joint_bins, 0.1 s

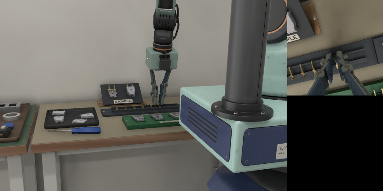R joints -28 41 -24 109 35 23 -19, 551 69 890, 21 -1 -98, -1 -100 0, 11. Torso joints 408. Base. Camera -486 393 1179, 94 -24 -25, -25 -97 1

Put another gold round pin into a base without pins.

128 128 128 128 128 128 128 20 128 128 128 128
